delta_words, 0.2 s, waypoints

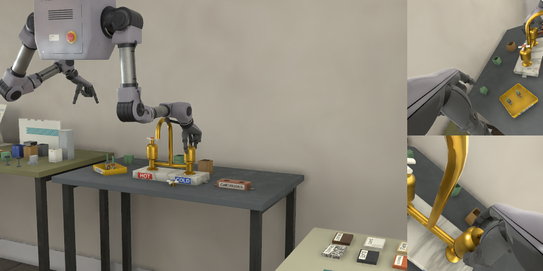R -67 411 2389, 1 100 0, 38 0 92, 51, tips 14 12 124, 23 78 125, 5 79 125, -12 43 56, -28 40 51. L -602 203 2636, 0 100 0, -86 0 -52, 71, tips 15 12 123, 26 -105 125, 5 -44 74, -11 -40 66, -27 -38 59. Base. Camera 561, 0 14 99, 100 0 0

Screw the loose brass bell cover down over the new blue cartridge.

R right 0 ccw 6 open 1t500499500i500502500m500501500r500500500l500500500 L right 0 open 1t500501500i500500500m500500500r500500500l500500500 B500500500
